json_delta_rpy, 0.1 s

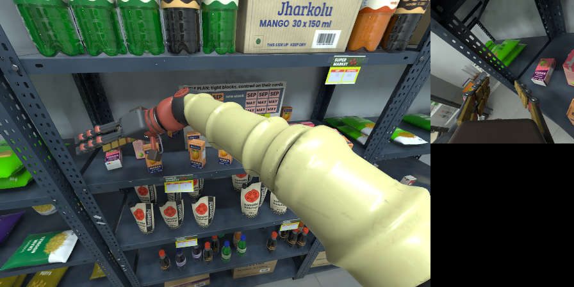R 498 417 149, 19 90 -40, 68 -41 -60, 63. Base. Head -10 32. Camera 62 178 401, 83 -15 -53, -17 -98 0

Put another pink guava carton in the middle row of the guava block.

{"arm": {"position": {"x": 4.6, "y": -3.8, "z": 0.6}, "rotation": {"roll": 0.6, "pitch": 3.8, "yaw": -1.2}}}
